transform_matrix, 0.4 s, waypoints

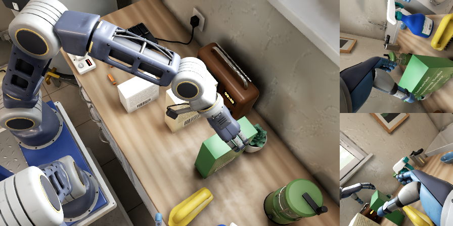R 403 -402 243, 81 57 9, 58 -81 -10, 81, tips 13 -10 103, 18 89 104, 3 90 105, -11 90 102. L 634 -282 253, 41 0 -91, -1 100 -1, 81, tips 13 8 104, 18 -87 105, 3 -87 105, -11 -88 102. Camera 322 -438 964, 27 36 -89, 84 -55 4
right matrix: -0.018 0.581 0.814 0.403 -0.137 -0.808 0.574 -0.402 0.990 -0.101 0.094 0.243; gripper: 0.081; thumb: 0.013 -0.010 0.103; index: 0.018 0.089 0.104; middle: 0.003 0.090 0.105; ring: -0.011 0.090 0.102
left matrix: -0.913 -0.014 0.407 0.634 -0.016 1.000 0.000 -0.282 -0.407 -0.007 -0.913 0.253; gripper: 0.081; thumb: 0.013 0.008 0.104; index: 0.018 -0.087 0.105; middle: 0.003 -0.087 0.105; ring: -0.011 -0.088 0.102

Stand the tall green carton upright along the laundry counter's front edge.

right matrix: -0.019 0.582 0.813 0.402 -0.136 -0.807 0.574 -0.402 0.991 -0.100 0.094 0.243
left matrix: -0.911 -0.012 0.412 0.635 -0.012 1.000 0.000 -0.288 -0.412 -0.005 -0.911 0.246; ring: -0.011 -0.087 0.102
